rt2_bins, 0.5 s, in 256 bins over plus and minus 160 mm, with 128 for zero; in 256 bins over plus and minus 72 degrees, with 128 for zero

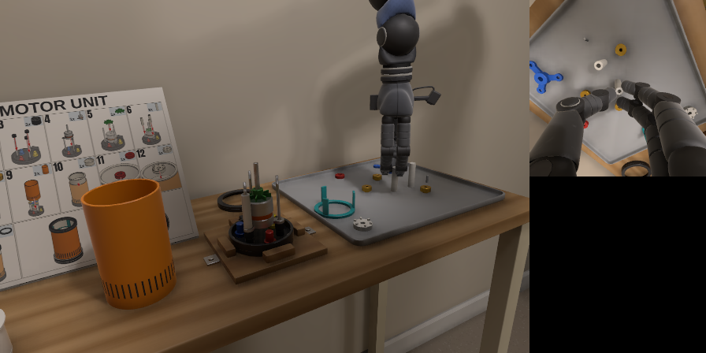R 484 -396 66, -1 0 -100, -50 87 0, 2, tips 0 -13 177, 15 15 178, -15 9 178. Base. Camera 163 308 307, 68 -66 -32, -71 -70 -7

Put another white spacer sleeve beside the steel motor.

0 134 145 167 128 128 120 255 128 128 128 128 128 128 128 128 128 128 128 128
